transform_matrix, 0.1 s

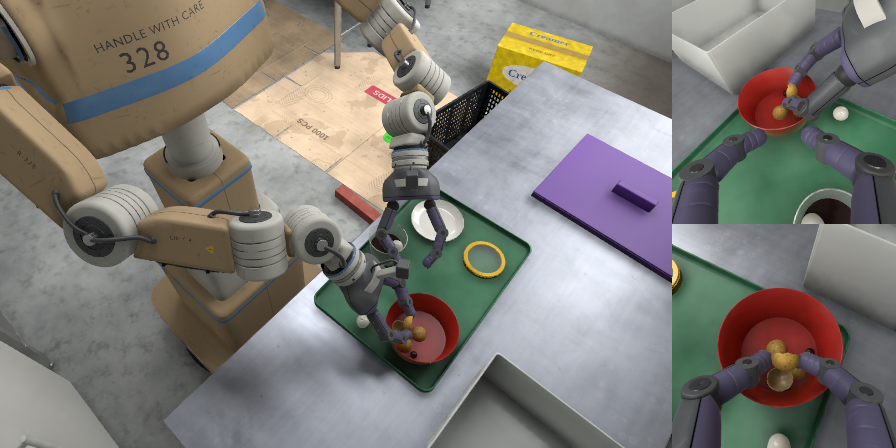R 614 -28 59, 62 26 -74, 44 -90 5, 20, tips 0 -18 146, 0 19 146. L 563 47 100, 57 -59 -57, -76 -64 -11, 30, tips 0 23 146, 0 -23 146. Base. Camera 713 -317 734, -38 43 -82, 75 67 1
right matrix: 0.654 0.440 0.616 0.614 0.359 -0.897 0.259 -0.028 0.666 0.051 -0.744 0.059; gripper: 0.020; thumb: 0.000 -0.018 0.146; index: 0.000 0.019 0.146
left matrix: 0.303 -0.762 0.573 0.563 -0.500 -0.638 -0.585 0.047 0.812 -0.109 -0.574 0.100; gripper: 0.030; thumb: 0.000 0.023 0.146; index: 0.000 -0.023 0.146
base: 0.000 0.000 0.000

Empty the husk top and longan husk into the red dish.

right matrix: 0.654 0.439 0.615 0.614 0.358 -0.897 0.259 -0.028 0.666 0.051 -0.744 0.059; gripper: 0.021; thumb: 0.000 -0.020 0.146; index: 0.000 0.021 0.146
left thumb: 0.000 0.024 0.146
